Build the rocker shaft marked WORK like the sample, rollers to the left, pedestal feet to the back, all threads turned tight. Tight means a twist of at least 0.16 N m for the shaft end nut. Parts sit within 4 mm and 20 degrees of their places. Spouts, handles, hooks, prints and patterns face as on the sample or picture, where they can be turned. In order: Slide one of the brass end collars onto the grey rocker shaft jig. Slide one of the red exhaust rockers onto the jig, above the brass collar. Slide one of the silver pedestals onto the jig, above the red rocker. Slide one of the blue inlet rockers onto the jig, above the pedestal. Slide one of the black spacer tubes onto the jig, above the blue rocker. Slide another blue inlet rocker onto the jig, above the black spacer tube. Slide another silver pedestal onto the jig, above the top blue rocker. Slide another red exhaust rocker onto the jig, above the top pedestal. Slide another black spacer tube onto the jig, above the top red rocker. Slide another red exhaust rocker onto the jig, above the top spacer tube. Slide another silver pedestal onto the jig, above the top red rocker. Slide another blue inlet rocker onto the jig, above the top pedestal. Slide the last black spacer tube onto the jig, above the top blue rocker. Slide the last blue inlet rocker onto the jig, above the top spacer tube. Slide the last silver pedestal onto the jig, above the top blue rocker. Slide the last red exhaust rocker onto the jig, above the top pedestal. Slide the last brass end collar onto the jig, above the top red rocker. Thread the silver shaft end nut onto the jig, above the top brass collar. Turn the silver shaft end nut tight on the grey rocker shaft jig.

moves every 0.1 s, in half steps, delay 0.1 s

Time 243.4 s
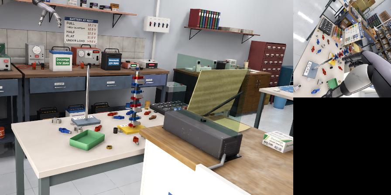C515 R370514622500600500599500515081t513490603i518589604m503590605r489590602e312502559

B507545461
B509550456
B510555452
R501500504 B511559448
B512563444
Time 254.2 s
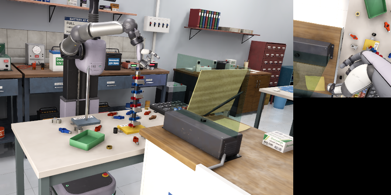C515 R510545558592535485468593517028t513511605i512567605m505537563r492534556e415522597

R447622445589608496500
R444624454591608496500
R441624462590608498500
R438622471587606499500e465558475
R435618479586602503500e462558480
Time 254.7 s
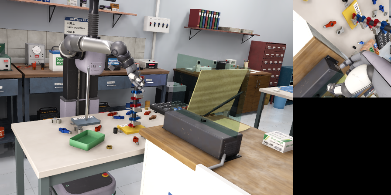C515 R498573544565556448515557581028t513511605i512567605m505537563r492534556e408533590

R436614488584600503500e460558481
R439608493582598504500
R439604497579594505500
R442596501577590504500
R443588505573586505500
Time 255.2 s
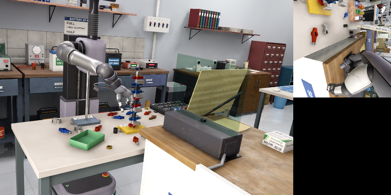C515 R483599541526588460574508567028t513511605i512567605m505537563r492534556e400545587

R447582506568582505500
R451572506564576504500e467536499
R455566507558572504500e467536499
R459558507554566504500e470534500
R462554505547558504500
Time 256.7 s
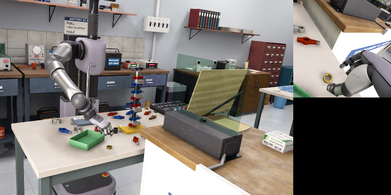C515 R462630545516593534591500458028t513511605i512567605m505537563r492534556e387559586

hold
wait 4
R503498503
R505502504
R507506505e504514501
R509510505
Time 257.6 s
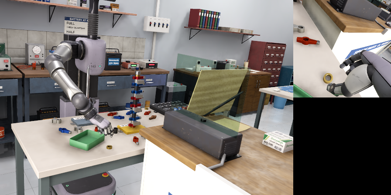C515 R462631545516593534591500458028t513511605i512567605m505537563r492534556e387559586

R509510505
R509510505
R509510503
R509510503
R509510503
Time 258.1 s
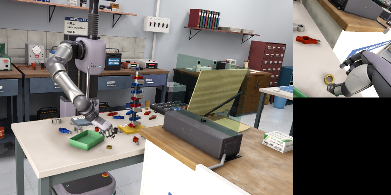C515 R464633545516593534591500458028t513511605i512567605m505537563r492534556e389561586

R509510503
R509510503
R508510503
R505510504
R505510504
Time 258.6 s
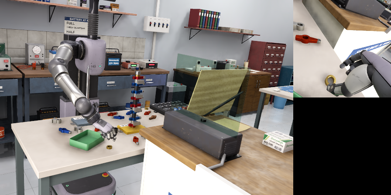C515 R466636545515593534591500458028t513511605i512567605m505537563r492534556e391564587

R505512504
R505512504
R504512501
R503512503
R503512503e504520506
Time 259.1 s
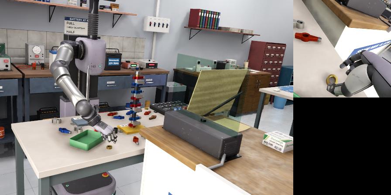C515 R467639545516593534591500458028t513511605i512567605m505537563r492534556e393566588

R503512503
R503512503
R504512501
R502512501
R501512503
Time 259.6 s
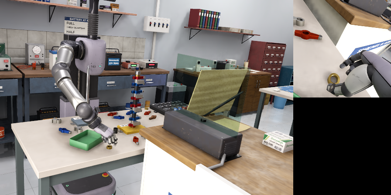C515 R467642546516593534591500458028t513511605i512567605m505537563r492534556e395569589

R501512503
R501512503
R501512503
R501512503
R501512503
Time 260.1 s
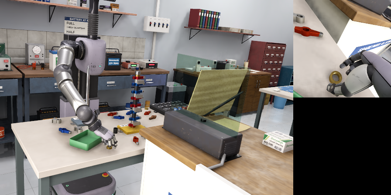C515 R468645546515593534591500458028t513511605i512567605m505537563r492534556e397572590

R501512503
R501512503
R501498503
Rt499501500
R499498502
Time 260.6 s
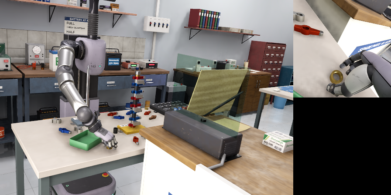C515 R468646546516593534591500458029t513511604i512567605m505537563r492534556e399573591

R499498502
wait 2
Rt499504500i500497500
Rt500505500i501495500
hold
Rt500504500i500495500
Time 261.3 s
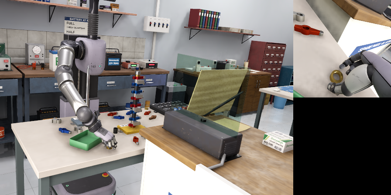C515 R468646546515593534591500458024t513514605i513564605m505537563r492534556e398573591

Rt500504500i500495500
Rt500504500i500495500
Rt500504500i500495500
Rt500505500i500495500
Rt500505500i500495500
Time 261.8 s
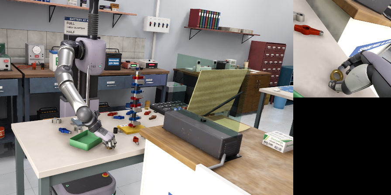C515 R468646546515593534591500458016t513518605i513558605m505537563r492534556e398573591

Rt500501500i500498500
Rt500505498i501495498m500500498r500500499
Rt500509497i501491497m500500497r500500497
Rt500509498
R499496502501500498500t500507499i500495499m500500497
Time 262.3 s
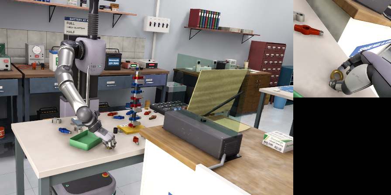C515 R468646546515593534591500458014t513520604i513556605m505537561r492534554e398573591

R499492502m500500497r500500498
R497486501i501494499r500500498
R499480502m500500497r500500498
R503466503e478484490
R508450507m500500498r500501498
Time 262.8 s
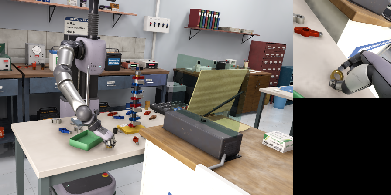C515 R467644545516593534591500458014t513520604i513556605m506537557r492534551e397572590

R507424517500492500500
R503400533500484500500
R489392554500474500500r500501499
R473396569500466500500t501508498i501492498m500500499
R459404579500462500500i501491498r500501499
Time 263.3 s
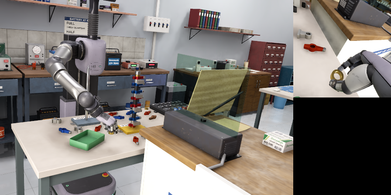C515 R467626551513593535595500467014t513520604i513556605m506537555r492535549e388562586

R449408582500460500500m500501498r500501498
R447408583502460501500
R448406581502458501500
R452400574502458501500
R456396569500458500500
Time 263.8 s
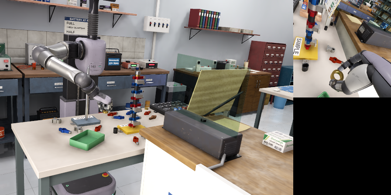C515 R456606568502593538600499496014t513520604i513556605m506538553r492536547e372550587

R462390563500460500500
R466386560500460500500
R469382557502460501500
R471382558502458501500
R470384559502460501500
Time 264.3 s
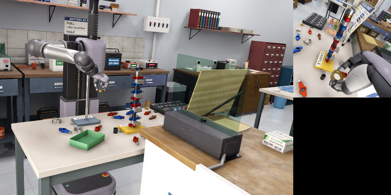C515 R448583581491593536597499525014t513520604i513556605m506538553r492536547e364542589

R468388565500464500500
R461396573500476500500
R454408581500486500500
R444430590
R440452595
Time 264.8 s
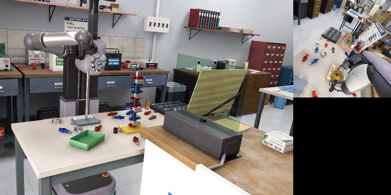C515 R439560596484593533590499544014t513520604i513556605m506538553r492536547e359535592

R442476590
R449494582
R459506566
R468512554
R479510535
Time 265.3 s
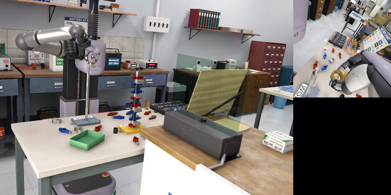C515 R428557613484593533589499545014t513520604i513556605m506538553r492536547e346537599

hold
hold
hold
hold
hold
hold
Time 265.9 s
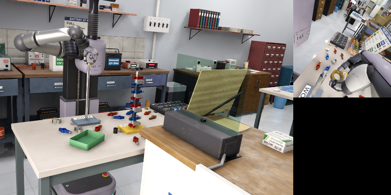C515 R426558616484593534589499545014t513520604i513556605m506538553r492536547e343539601

R504500501
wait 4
R501498504
R497500509
R495500513
R495500515
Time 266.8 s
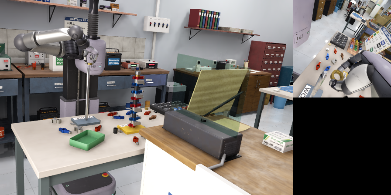C515 R426558617484593534589499545014t513520604i513556605m506538553r492536547e343539601

R496500516
R496500516499500502500
R496500516
R495500515
R495500513
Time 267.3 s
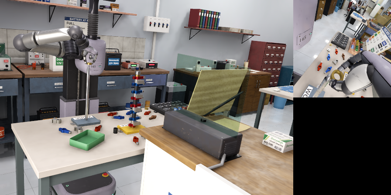C515 R424559620483593533589500545014t513520604i513556605m506538553r492536547e342539602

R495502513
R497504514
R498506512
R499510508
R501512504
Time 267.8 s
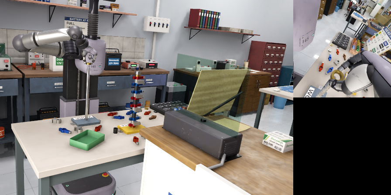C515 R423559622483593533589500545014t513520604i513556605m506538553r492536547e341540603

R501514503
R502512501
R502508501
hold
hold
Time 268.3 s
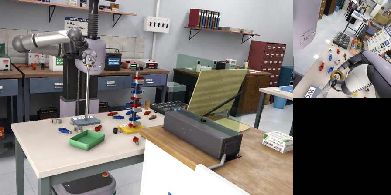C515 R423562623483593533589500545014t513520604i513556605m506538553r492536547e340541603

hold
R501510503
R501520503
R502530501
R502536501
R502550501
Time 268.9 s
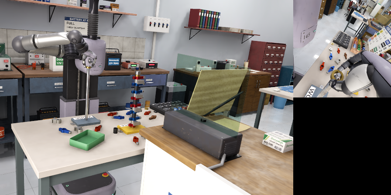C515 R423565623483593533589500545014t513520604i513556605m506538553r492536547e339542603

R502566501
R501590503
R501608503
R501620503
R501626503
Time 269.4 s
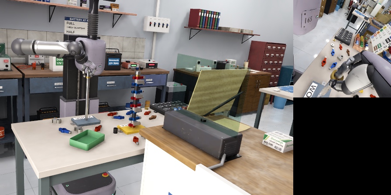C515 R423581623483593534589500545014t513520604i513556605m506538553r492536547e338545604

R501626503
R502626501
R502626501
R502626501e526524480
R501624503e532526475
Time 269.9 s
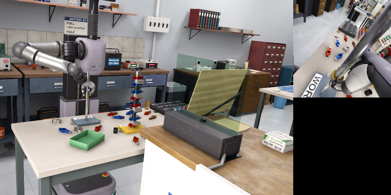C515 R423608623483593534589500545014t513520604i513556605m506538553r492536547e340549602

R501620503e537532475
R501606503
R501590503
R500568500
R502552501
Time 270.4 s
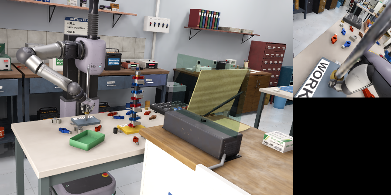C515 R423633623483593534589500545014t513520604i513555605m506538553r492536547e348555597

R502538501
R501530503
hold
hold
hold
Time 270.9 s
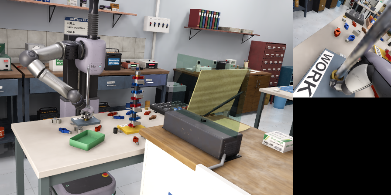C515 R423642623483593534589500545014t513520604i513555605m506538553r492536547e352558595

Rt501506499i501494498m500500499
R500498500t500502500i500498500m500500499
R500496500t500499500i500501500m500500501
R500492500t500498500i500502500m500500501
R502480501t500497500i500503500
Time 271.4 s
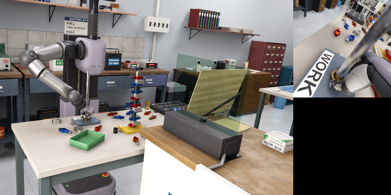C515 R423642623483593533589500545016t513519604i513557606m506538553r492536547e352558595

R503466497t500496500i500504500
R509454480t500488500i500513500m500499504r500499504
R519442460t500488500i500515500m500499506
R526424450m500499506r500499504
R532406452m500500505r500499504
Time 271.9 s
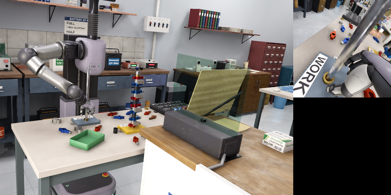C515 R425633619483593533589500545033t513508604i513570606m506537558r492535550e350555596

R531402473r500499504
R528408493
R521422507r500499502
R517438512
R510460512
